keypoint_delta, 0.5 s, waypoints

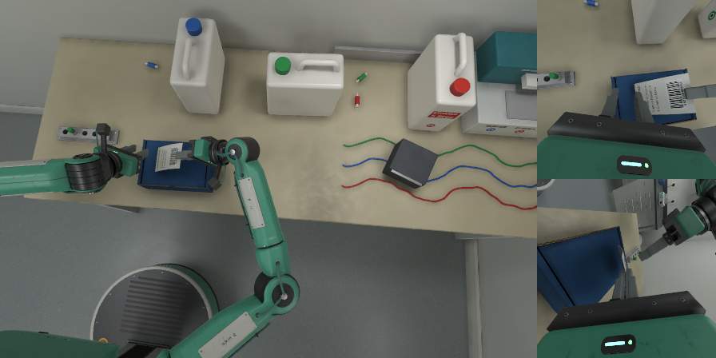R -268 902 253, -90 43 6, -43 -90 3, 0. L -391 901 268, 19 84 50, 94 -1 -34, 30. Base. Camera 1883, -2 98 20, 100 2 0

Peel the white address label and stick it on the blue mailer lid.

R503534495507512498505512498 L535520489500500502500500502 B500500500
